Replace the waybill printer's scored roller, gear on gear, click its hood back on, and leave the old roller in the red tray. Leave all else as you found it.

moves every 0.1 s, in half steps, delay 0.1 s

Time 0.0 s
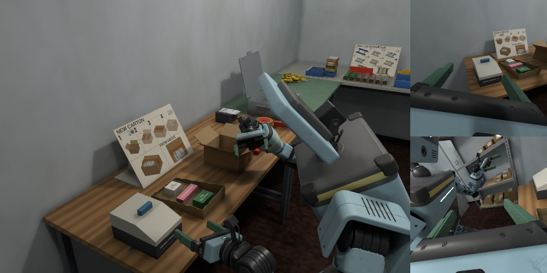C525 R545651533492513401404526511110e609691596 L489649425432510572571530563110e565705357

hold
R504500507502504499500
R511502519503510497500
R520504533505520496500
R529506546509528495500
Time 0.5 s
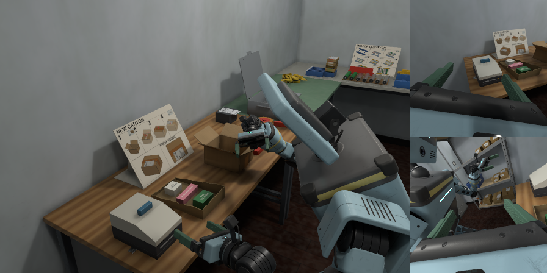C525 R546651536487515402405527517110e612691597 L489649425432510572571530563110e565705357

R536506554510532494500
R538508559509534492500
R540508564509536492500
R540508564512536492500
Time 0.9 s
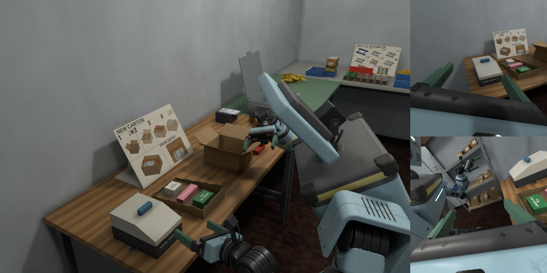C525 R554652548465523409414530541110e628692595 L489649425432510572571530563110e565705357

R541508565512534492500
R541508565511534491500
R541508565511536491500
R541508565512536492500
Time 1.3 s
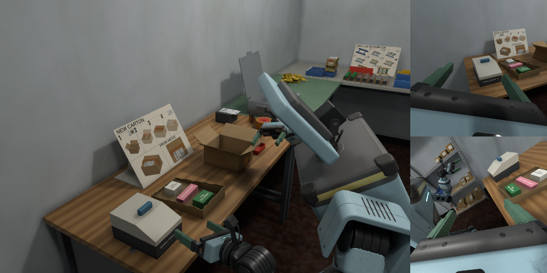C525 R563654562444532424430530565110e640695589 L489649425432510572571530563110e565705357

R542508567510536494500
R542508567509536492500
R542508567511534491500
R543508568511534491500
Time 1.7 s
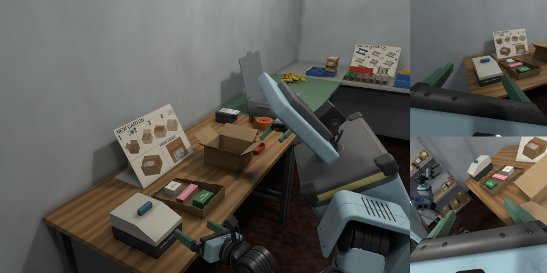C525 R572655576428541444452528583110e648697584 L489649425432510572571530563110e565705357

R543508568511536491500e547488481
R543508568512536492500e551484479
R546506568512536492500e551482479
R548506570509536492500e554480477
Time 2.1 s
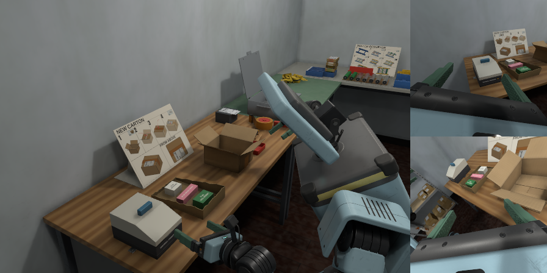C525 R582657591419549469477522595110e656695580 L489649425432510572571530563110e565705357

R546506568509536492500e544482478
R546506568512536492500
R546508568512536492500e533486477
R549508569511536491500e546476473
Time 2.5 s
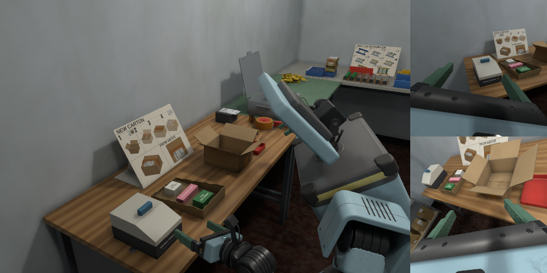C525 R592658606417555495504516599110e665692575 L489649425432510572571530563110e565705357

R549506569511536491500e538480477
R550504570510536494500
R548504567510536494500
R547504563510534494500
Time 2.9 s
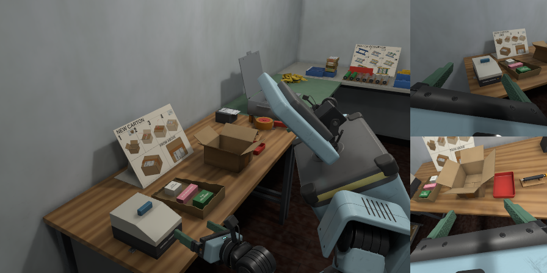C525 R603659621422559521531507595110e673688571 L489649425432510572571530563110e565705357

R540504552509528492500
R533504541506522495500
R518502524506514498500
R508500509
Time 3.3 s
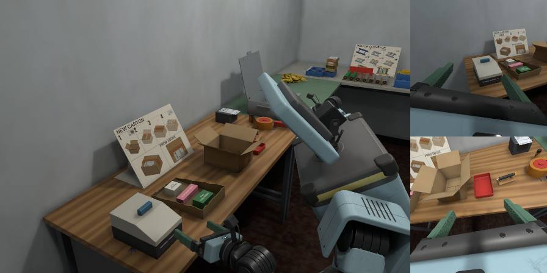C525 R611660631430561538549501587110e675687569 L489649425432510572571530563110e565705357

R501500502
hold
hold
R500496500 L500494500
R500484500e512474495 L500482500e502476490
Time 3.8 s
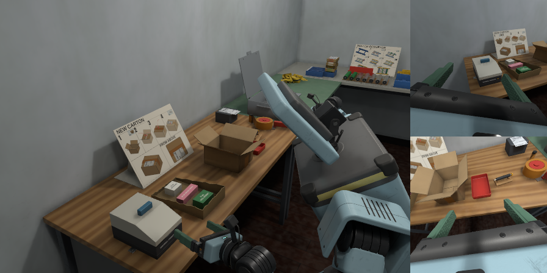C525 R612660631431560540550500587110e675687568 L489649425432510572571530563110e565705357

R500468500498500501500e522452492 L500466500e507456483
R502454499e523442493 L502452499501500502500e505444485
R502446499e520438499 L502444499e498442486
R500446500501500502500e517442501 L501444502e496444490
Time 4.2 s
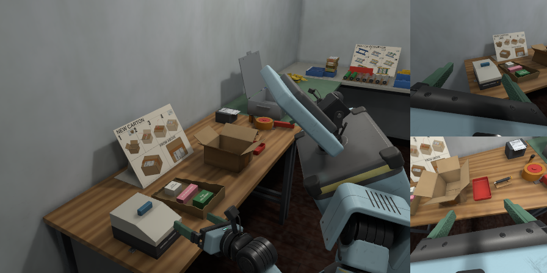C525 R612652631431560540550500587110e679679567 L489641425431509572571531563110e565697354

R500454500e513450499 L501452502498500501500e502448493
R500458500e510454499 L500458500e506452495
R500458500e508456501 L502458499e509452498
R500458500e510452502 L502456499e510450496
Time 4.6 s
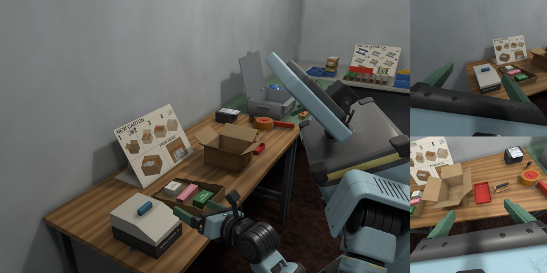C525 R612641631430559540550500587110e682667567 L490630425431509572571531563110e565685353

R500458500e511452501 L500458500e510450496
R499460498e513452502 L498462501e513450497
R497470500499500498500e511458498 L498478501e523456496
Re510470496 L497496500500500497500e523472496
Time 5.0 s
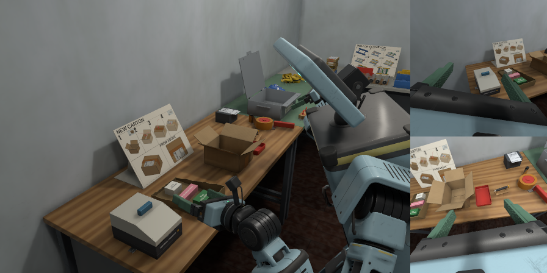C525 R612633631430560540550500587110e684657568 L490621425431509572571531563110e567674352

R500500500500500497500 L497506500e510490496
hold
R500498500
hold
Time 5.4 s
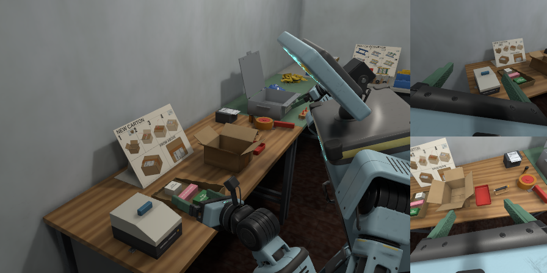C525 R611632631431561540550500587110e685653567 L489622425432510572571530563110e570671352

hold
B506499493
B517496477
B528494462
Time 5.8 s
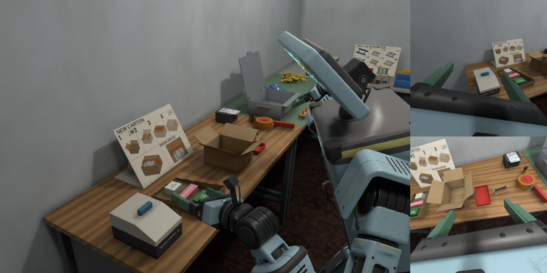C525 R613632632432560541551500586110e685653567 L488621427433510573572531562110e569670352

B533492456
B529494463
B516497480
hold
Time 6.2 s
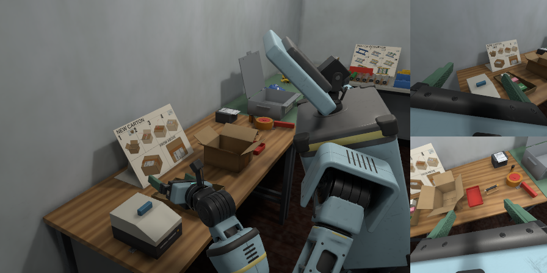C525 R619633638437561548560500580110e685653565 L471622450442511580579530553110e545670364

hold
hold
hold
hold
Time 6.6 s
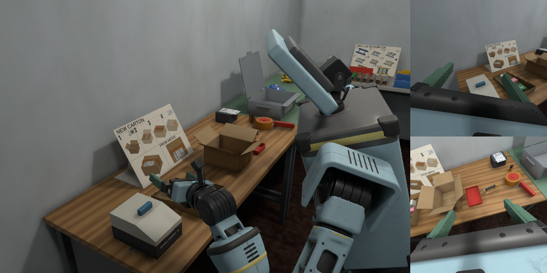C525 R621632637437561548560500580110e685653564 L473622448441510580579530554110e543670365

L500500500
hold
hold
hold
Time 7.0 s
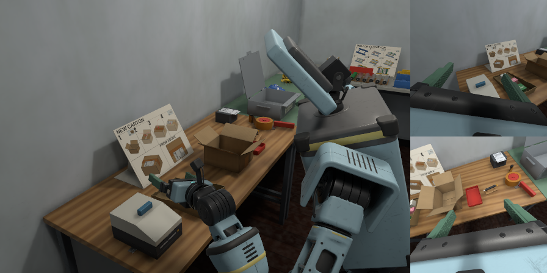C525 R620632637437561548560500580110e685653564 L473622449441510580579530554110e543670365

R489514488500492500500 L497508508499498496500
R478528474500484497500 L493518517498494491500
R467542459500476497500 L488524526495490488500
R458552449499470496500 L485532532494488484496
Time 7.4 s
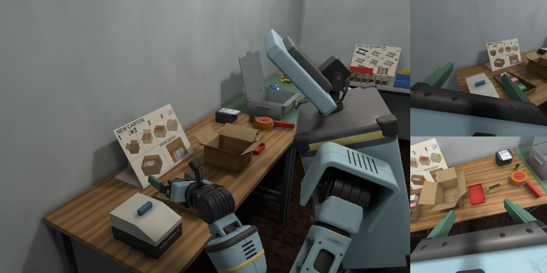C525 R617636634434561543554499584110e685655563 L471624451440514579578528556110e542671367

R453556443500466494500 L482538537493486480500
R450558440500464494500 L480542541492484478495
R449556436499462496500 L481542543492484478500
R449554436499462496500 L481544543492484478500
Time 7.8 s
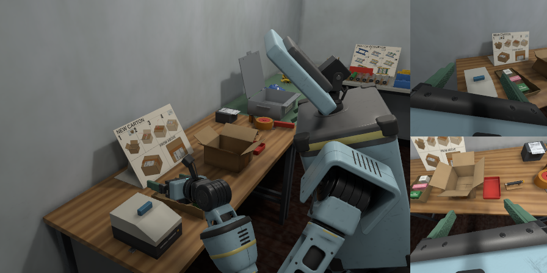C525 R607649621428564526531497595110e683660558 L467632459435527571576520563104e536673375

R448552434500464494500 L480544541492484478500
R448552434500464494500 L482544540490484477497
R447548432499464493500 L482544540490484477500
R447546432498464494500 L480544538492484478500
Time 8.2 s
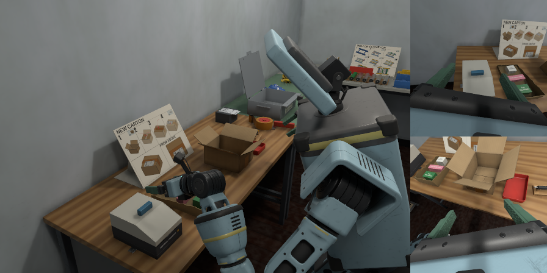C525 R595660607426567506504496600110e681664556 L463642468433542561570511570101e530674387

R447544432499464496500 L479546537492484478500
R447540430500462494500 L479548534492484478497
R445538428500462494500 L478548532492484478500
R445536431499464496500 L477548531492486478500
